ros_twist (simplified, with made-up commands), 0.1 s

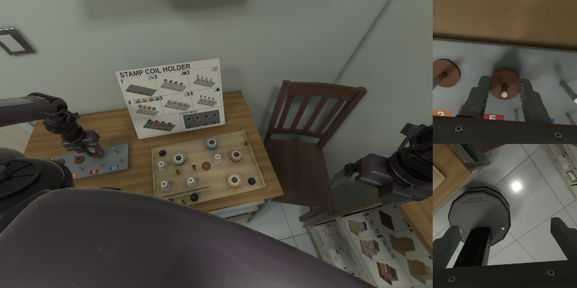R 372 -241 293, 0 0 -100, 0 -100 0, 110. L 275 649 45, 0 0 -100, 58 -82 0, 37. Base. Head 22 58. Camera 118 28 726, 49 20 -85, 38 -93 0

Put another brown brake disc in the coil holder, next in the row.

right_twist: {linear: {x: 0.000, y: 0.000, z: 0.000}, angular: {x: 0.00, y: 0.00, z: 0.00}}
right_gripper: {position: 0.110}
left_twist: {linear: {x: 0.002, y: 0.001, z: -0.027}, angular: {x: 0.00, y: 0.00, z: 0.00}}
left_gripper: {position: 0.000}
cmd_vel: {linear: {x: 0.000, y: 0.000}, angular: {z: 0.00}}
head: {pan: 0.00, tilt: 0.00}
